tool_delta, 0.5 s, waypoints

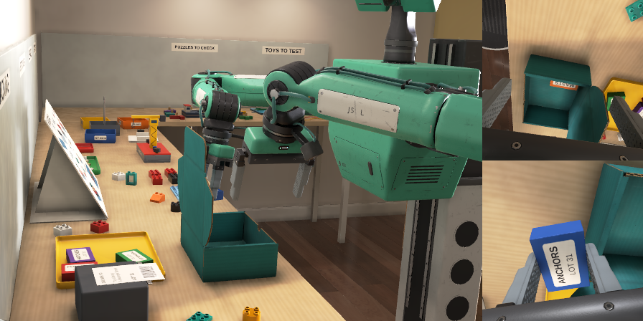R -68 382 1415, -15 98 -10, 56 0 -83, 49. L 59 276 1044, -13 93 34, -94 -1 -33, 110. Base. Camera 495, 1 21 98, 100 -4 0

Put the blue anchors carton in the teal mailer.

R471604505505501534495 L501500500 B500500500
